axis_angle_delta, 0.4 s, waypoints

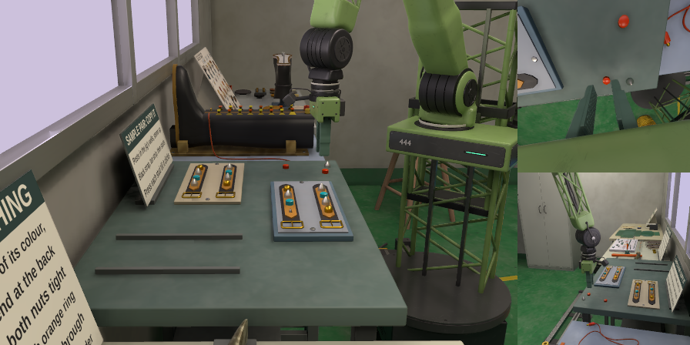R 628 -79 847, 1 0 -100, -73 -69 -1, 26. Base. Camera 1649 549 1181, -74 -60 -30, -62 78 0

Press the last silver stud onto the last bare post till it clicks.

position: -5.2 -1.8 -0.7; rotation: -0.26 0.96 0.06 0.4
base: 0.0 0.0 0.0
